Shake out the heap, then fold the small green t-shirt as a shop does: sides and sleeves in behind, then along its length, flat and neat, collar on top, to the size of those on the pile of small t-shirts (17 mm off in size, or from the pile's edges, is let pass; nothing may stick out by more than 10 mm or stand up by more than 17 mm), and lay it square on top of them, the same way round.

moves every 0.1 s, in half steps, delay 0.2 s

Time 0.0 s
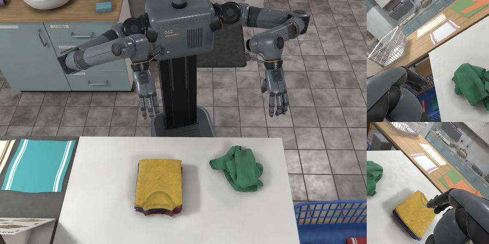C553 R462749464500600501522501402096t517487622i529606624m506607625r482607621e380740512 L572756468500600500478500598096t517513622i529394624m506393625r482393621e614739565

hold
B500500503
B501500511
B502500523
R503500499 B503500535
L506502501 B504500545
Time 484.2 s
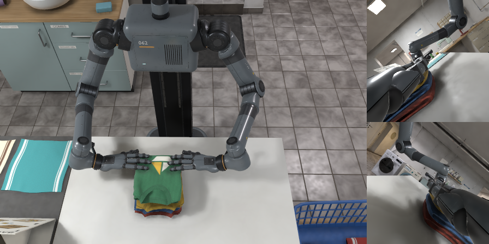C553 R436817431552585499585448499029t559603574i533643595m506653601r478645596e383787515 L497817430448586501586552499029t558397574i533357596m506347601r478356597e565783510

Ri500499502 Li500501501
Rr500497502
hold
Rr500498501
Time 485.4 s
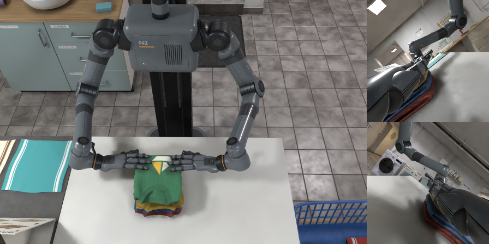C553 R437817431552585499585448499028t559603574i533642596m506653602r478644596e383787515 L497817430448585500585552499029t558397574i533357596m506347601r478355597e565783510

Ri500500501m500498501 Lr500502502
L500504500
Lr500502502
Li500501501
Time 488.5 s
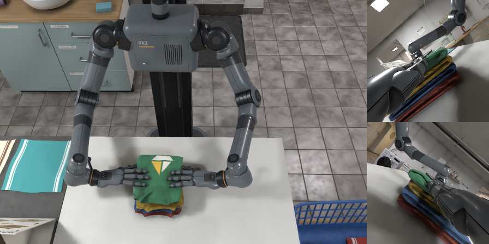C553 R436816413552585499585448499029t559603574i533643596m506654601r478642600e387781497 L497816412449586501586551499030t558397574i533357597m506345599r478356597e558780493

Ri500499501m500498502r500502495
R500506500r500503492 L500502500
R500506500r499504492 L500504500m500501500
Rr500503496
Ri500499502r500499503 Lm500501500
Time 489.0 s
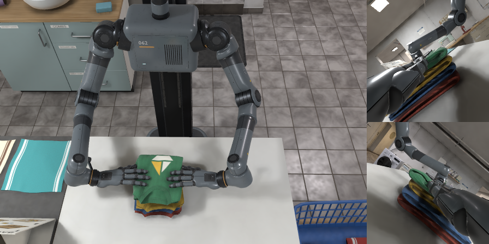C553 R436816413552585499585448499029t559603574i533643596m506653601r478644595e387781497 L497816412449586501586551499030t558397574i533357596m506345599r478356597e559780493

Rr500498506
Rm500497503 Lm500500498
Rr500498503 Lm500500497
Rr500498502
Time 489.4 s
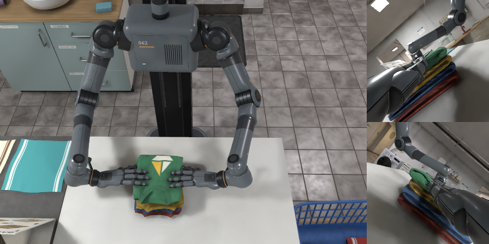C553 R436816413552585499585448499029t559603574i533643596m506654600r478646594e387781497 L497817412448586501586552499029t558397574i533357596m506348603r478356597e558780493

Ri500498501m500498503 Lm500498494
L500504500m500499497
Rm500498503r500499502 L500506500m500501500
Lm500502504
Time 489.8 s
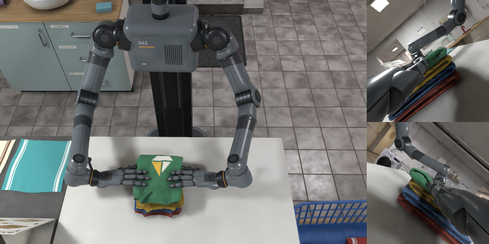C553 R436816413552585499585448499028t559603574i533643597m506653601r478644596e387781497 L497817412448586501586552499029t558397574i533357596m506347599r478356597e558780493

hold
Lm500502504
Ri500500501 Lm500502504
hold
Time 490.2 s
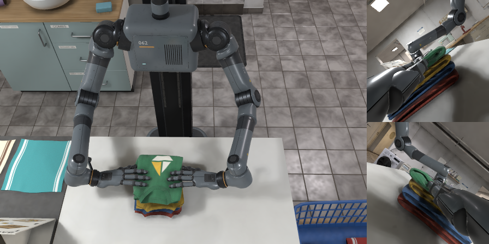C553 R436816413552585499585448499028t559603574i533642596m506653602r478644597e387781497 L497817412448586501586552499029t558397574i533357596m506347600r478356597e558780493

Lm500501502
L499504497i500501501
R500504500m500498501
hold
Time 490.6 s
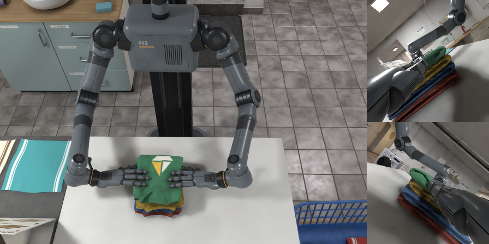C553 R436816413552585499585448499028t559603574i533643596m506653602r478644597e387781497 L497817412448586501586552499029t558397574i533357596m506347602r478356597e558780493

Rm500499501 Li500501502r500500501
hold
hold
Li500502502r500501500
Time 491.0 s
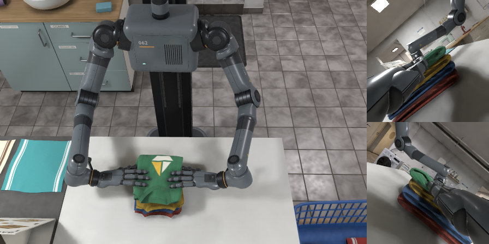C553 R436816413552585499585448499028t559603574i533643596m506653601r478644597e387781497 L497818412448585501585552499029t558397574i533357596m506347601r478355596e558780493

Lr500499499
R500496500 L500496500r500500499
R498486499 L500484500i500501501r500501501
R498476499i500499500 L501472498
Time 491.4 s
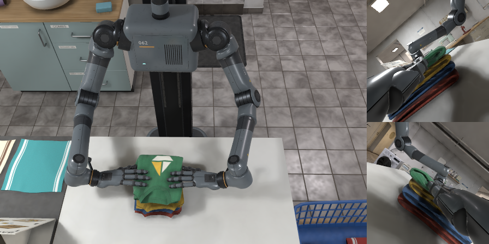C553 R436816413552585499585448499028t559603574i533643596m506653601r478644597e387781497 L497817412448585501585552499029t558397574i533357597m506347601r478355596e558780493

R498466499r500499500 L502462496
R498464492i500500499m500500499r500500499 L502462492i500500499m500499499
R495470479i500501499m500501499r500501499 L500468482i500499499
R496480466 L502480471i500499499
